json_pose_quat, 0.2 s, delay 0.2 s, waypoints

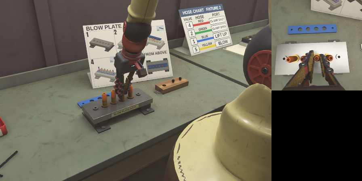R 531 -219 956, 33 -12 -94, -34 -94 0, 16. Base. Camera 34 384 1392, 51 -71 -49, -81 -58 0
{"arm": {"position": [0.531, -0.219, 0.956], "rotation": [0.031, 0.969, -0.170, 0.177], "gripper": 0.016}, "base": [0.000, 0.000, 0.000]}

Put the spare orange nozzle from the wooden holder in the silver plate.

{"arm": {"rotation": [0.032, 0.969, -0.172, 0.176], "gripper": 0.024}, "base": [0.001, -0.001, 0.000]}
